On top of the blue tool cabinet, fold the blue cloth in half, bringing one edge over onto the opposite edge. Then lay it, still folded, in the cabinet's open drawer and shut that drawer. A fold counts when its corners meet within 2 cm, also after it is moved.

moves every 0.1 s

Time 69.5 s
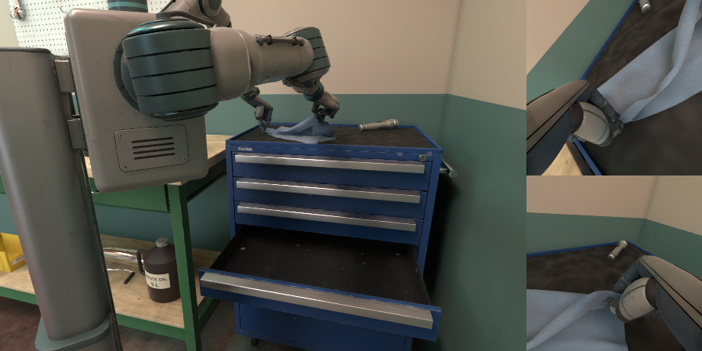C518 R551532526494585553593485535000t515542621i517556621m507533570r493528564l483531557e519490405 L500546561500600501426501433000t516456620i517442622m507467570r492471564l483469557e461446481

L500506500
L500504500
L500502500
hold
hold
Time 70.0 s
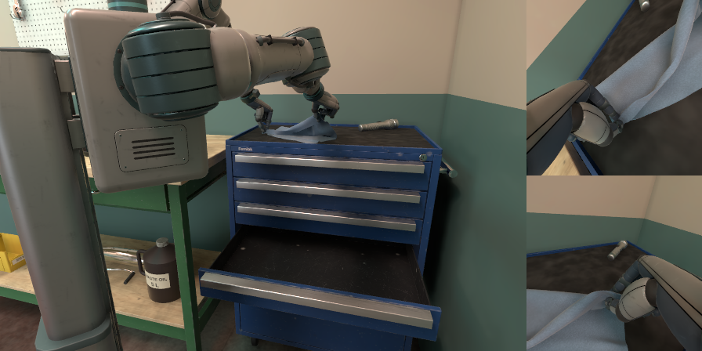C518 R551532526494585553593485535000t515542621i517556621m507533570r493528564l483531557e519490405 L500547561500600501426501433000t516456620i517442622m507467570r492471564l483469557e460447482

L500501500
hold
L500502500
L500502500
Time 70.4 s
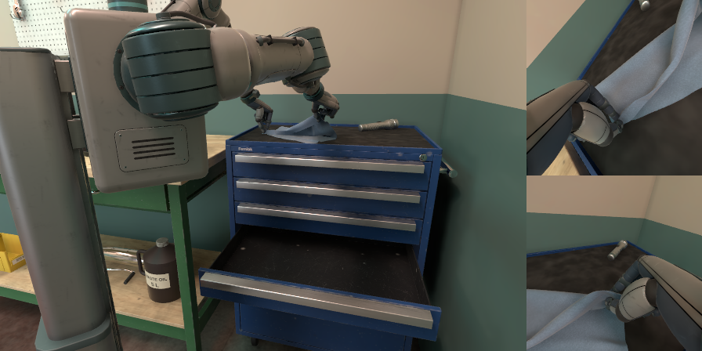C518 R551532526494585553593485535000t515542621i517556621m507533570r493528564l483531557e519490405 L500548561501600501426501433000t516456620i517442622m507467570r492471564l483469557e460447482

L500501500t502478488i504526489m500500501r500499500l501500502
L500500500t500494496i501512496m500500506r500499504l501500506
L500499500t499512501i499495501m500498512r500499506l500499510
Lt499519502i498488502m500497513r499498511l500499508
Lt499520502i498486502
